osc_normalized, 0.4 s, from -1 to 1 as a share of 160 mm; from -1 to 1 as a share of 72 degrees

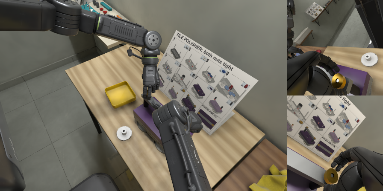R 505 -99 173, 1 0 -100, 99 -14 1, 36, tips 12 15 104, 20 64 105, 5 64 105, -9 34 55, -18 33 50. L 497 113 173, -5 0 -100, 55 83 -3, 36, tips 12 -15 105, 20 -64 106, 5 -64 105, -8 -34 55, -18 -33 50. Base. Camera 213 -239 724, 38 49 -79, 80 -60 0

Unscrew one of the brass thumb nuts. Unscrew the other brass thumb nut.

[0.009, -0.001, -0.012, -0.001, 0.010, 0.000, 0.36, 0.000, 0.034, 0.000, 0.000, -0.039, 0.000, 0.005, -0.044, 0.000, 0.000, 0.000, 0.000, 0.000, 0.000, 0.000, 0.004, 0.003, -0.009, 0.002, -0.040, -0.001, 0.36, 0.001, -0.021, 0.000, 0.000, 0.044, 0.000, 0.005, 0.030, 0.000, 0.000, 0.000, 0.000, 0.000, 0.000, 0.000, 0.000, 0.000, 0.000]
